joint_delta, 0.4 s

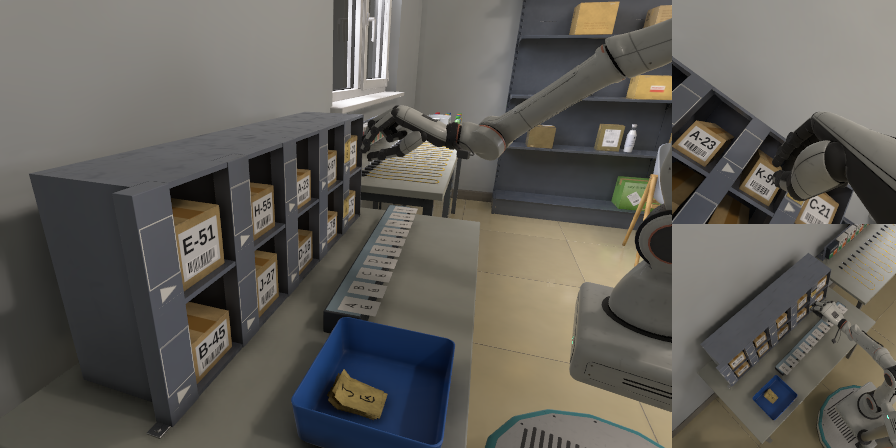R joints 14 0 128 -24 -52 42, 711 -15 288, 79 16 -60, 59 13 80, 4, tips 21 54 177, 34 79 178, 9 79 178, -14 57 94, -31 55 85. Torso joints 378. Base. Camera 249 925 485, 48 -80 -36, -85 -52 1

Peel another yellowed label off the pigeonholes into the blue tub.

R579580404464419573501t500500500i500500499m500500500r500500500l500500500
